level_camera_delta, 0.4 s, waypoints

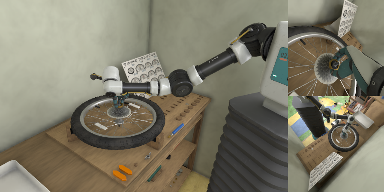R -114 528 951, 0 100 0, 33 0 94, 36, tips 15 20 124, 23 70 125, 6 72 125, -10 43 56, -22 42 51. Base. Camera 1477, 2 45 89, 100 -4 0

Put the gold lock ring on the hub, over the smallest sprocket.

R500502498500536500486t501505499i500498499m500497500r500500500l501499501 B500500501
